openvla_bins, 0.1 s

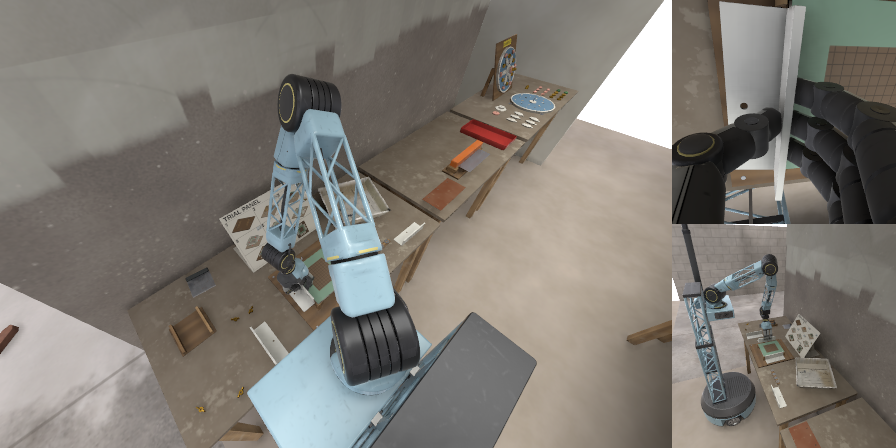R -149 249 1068, 13 54 83, 72 -63 29, 0, tips 0 -12 175, 30 10 177, 0 8 177, -30 7 177. Base. Head -43 50. Camera 1082, 0 -64 -77

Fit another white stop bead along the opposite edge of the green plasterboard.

128 130 132 130 127 125 0 128 128 128 128 128 128 128 128 128 128 128 128 128 128 128 128 128
